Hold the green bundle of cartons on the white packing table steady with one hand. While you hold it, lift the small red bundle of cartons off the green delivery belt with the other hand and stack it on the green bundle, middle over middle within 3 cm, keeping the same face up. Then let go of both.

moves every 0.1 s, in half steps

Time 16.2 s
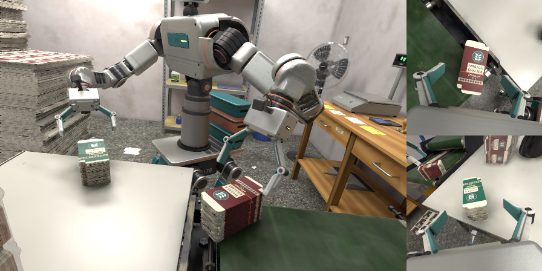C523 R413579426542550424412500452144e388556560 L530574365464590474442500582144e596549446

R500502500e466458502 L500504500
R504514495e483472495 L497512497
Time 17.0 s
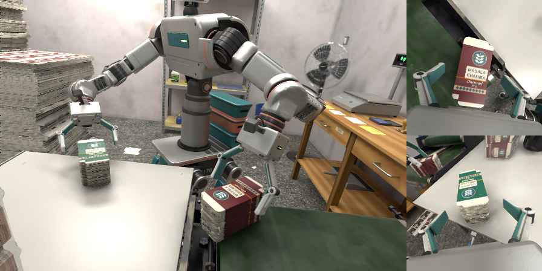C523 R416592420542550424412500452144e391554554 L527587363465590475442500582144e597548446

R511542478 L489542495e504492499
R505524489e513498485
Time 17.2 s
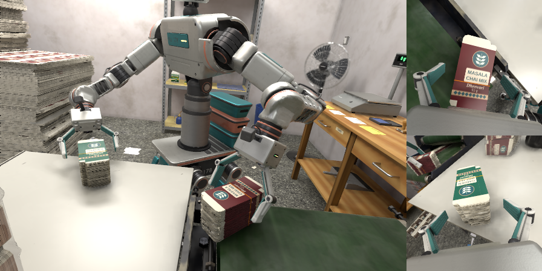C523 R417596418542550424412500452144e394556552 L526591362465590475442500582144e597547446

Re502496494
L500504500
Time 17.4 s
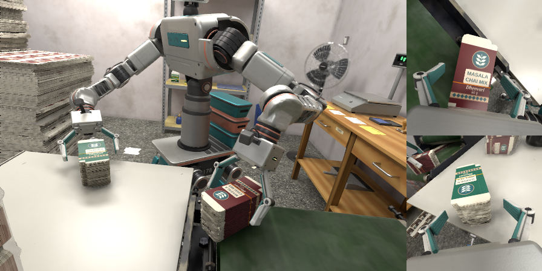C523 R418597417542550424412500452144e395555551 L525592362465590474442500581144e598547446

hold
hold
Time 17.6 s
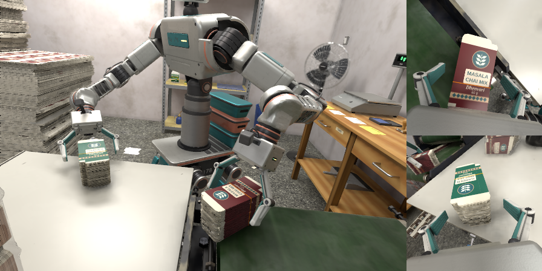C523 R417598418542550424412500452144e395555551 L525592362465590474442500582144e598547446

R500500500500500500460 L500500500500500500460
R500500500500500500460 L500500500500500500460
